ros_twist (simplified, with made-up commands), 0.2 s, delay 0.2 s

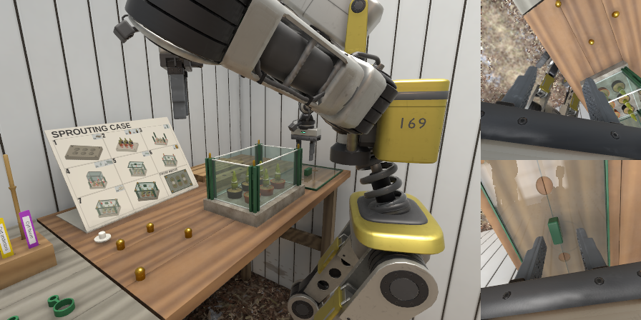R 176 -431 886, 0 -1 -100, 94 -34 0, 43. L 349 239 1124, 0 0 -100, 44 -90 0, 64. Base. Camera 86 687 1156, 31 -92 -25, -95 -31 -2

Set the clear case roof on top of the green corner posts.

right_twist: {linear: {x: -0.002, y: -0.004, z: -0.011}, angular: {x: 0.02, y: -0.01, z: 0.00}}
right_gripper: {position: 0.043}
left_twist: {linear: {x: 0.000, y: 0.000, z: 0.000}, angular: {x: 0.00, y: 0.00, z: 0.00}}
left_gripper: {position: 0.064}
cmd_vel: {linear: {x: 0.000, y: 0.000}, angular: {z: 0.00}}
